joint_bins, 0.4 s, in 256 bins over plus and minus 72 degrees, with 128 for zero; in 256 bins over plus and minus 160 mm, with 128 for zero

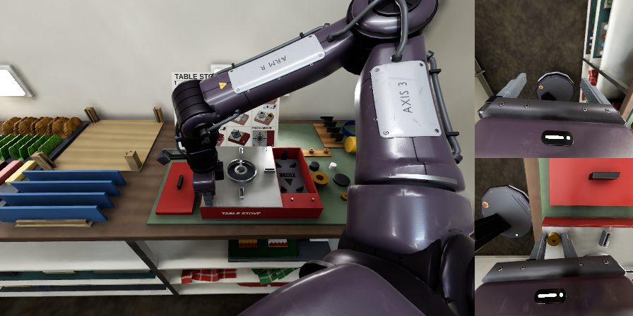R joints -46 143 49 119 -64 24 -74, 423 -170 102, 0 0 -100, 86 -51 0, 31. L joints 8 130 -13 117 -68 34 -19, 354 449 162, 0 0 -100, 71 -71 0, 110. Torso joints 623. Base. Head -36 43. Camera 121 -47 540, 59 -43 -68, -59 -81 0

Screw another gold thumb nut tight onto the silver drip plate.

129 128 128 128 128 129 43 71 128 128 128 128 128 128 128 255 127 128 128 128 128 128
